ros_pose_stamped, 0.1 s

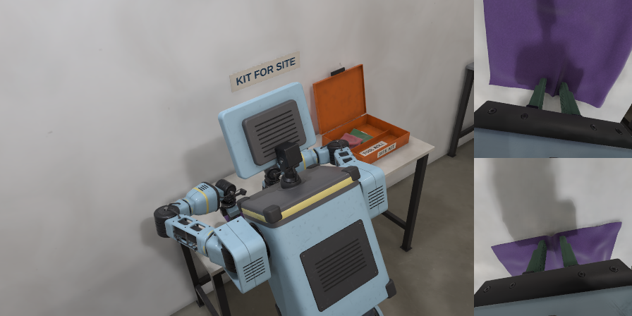R 456 -122 14, 0 6 -100, -100 6 1, 27. L 471 84 14, 0 -5 -100, -100 7 0, 27. Base. Camera -682 540 1213, 75 -34 -56, -49 -86 -13
right_pose: {position: {x: 0.4564, y: -0.1216, z: 0.0141}, orientation: {x: -0.685, y: 0.728, z: 0.024, w: 0.021}}
right_gripper: {position: 0.0265}
left_pose: {position: {x: 0.4707, y: 0.0839, z: 0.0140}, orientation: {x: 0.683, y: -0.730, z: 0.018, w: 0.017}}
left_gripper: {position: 0.0265}
base: {forward: 0.0000, left: 0.0000, turn_left: 0.000}

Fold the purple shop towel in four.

right_pose: {position: {x: 0.4565, y: -0.1217, z: 0.0112}, orientation: {x: -0.685, y: 0.728, z: 0.025, w: 0.018}}
right_gripper: {position: 0.0264}
left_pose: {position: {x: 0.4710, y: 0.0840, z: 0.0111}, orientation: {x: 0.682, y: -0.731, z: 0.019, w: 0.017}}
left_gripper: {position: 0.0264}
base: {forward: 0.0000, left: -0.0002, turn_left: 0.000}
